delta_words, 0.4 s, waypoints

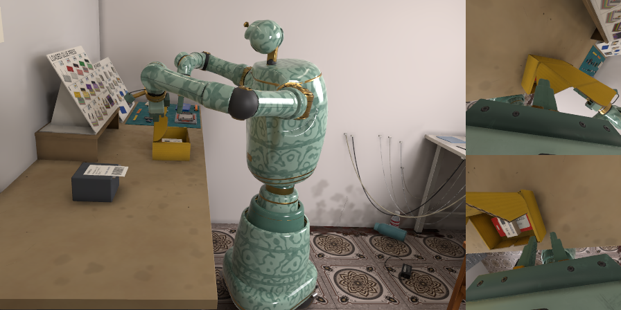R -197 394 1634, -3 96 -27, -7 27 96, 28. L -238 346 1300, -9 79 61, -22 -61 76, 0. Base. Camera 528, 3 33 94, 100 -9 0

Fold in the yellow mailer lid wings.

R left 39 up 30 away 24 tipnear 14 cw 2 tipright 7 L right 6 down 3 away 5 tipaway 1 ccw 2 tipright 1 B500500500
